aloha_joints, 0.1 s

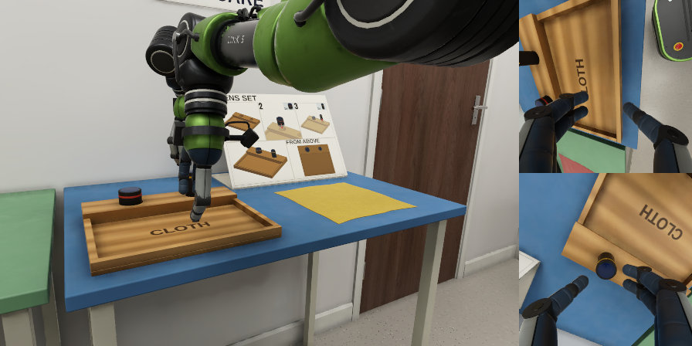R joints -31 38 42 -39 -90 -75, 613 18 121, 0 0 -100, -33 94 0, 47, tips 0 -33 145, 12 32 147, -12 32 147. L joints -13 -13 108 -8 -111 -12, 402 161 100, 39 -9 -92, -82 41 -39, 48, tips 0 33 146, 12 -32 147, -12 -32 147. Torso joints 771. Base. Camera -50 468 268, 68 -69 -22, -71 -71 2
[-0.234, -0.218, 1.883, -0.147, -1.938, -0.216, 0.38, 0.000, 0.033, 0.146, 0.012, -0.032, 0.147, -0.012, -0.032, 0.147, -0.541, 0.663, 0.738, -0.683, -1.566, -1.307, 0.38, 0.000, -0.033, 0.145, 0.012, 0.032, 0.147, -0.012, 0.032, 0.147, 0.771, 0.000, 0.000, 0.000]

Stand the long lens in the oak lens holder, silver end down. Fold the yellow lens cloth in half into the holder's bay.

[-0.245, -0.219, 1.886, -0.148, -1.942, -0.206, 0.38, 0.000, 0.034, 0.146, 0.012, -0.032, 0.147, -0.012, -0.032, 0.147, -0.537, 0.650, 0.762, -0.682, -1.570, -1.317, 0.38, 0.000, -0.033, 0.145, 0.012, 0.032, 0.147, -0.012, 0.031, 0.147, 0.771, -0.003, -0.007, -0.030]
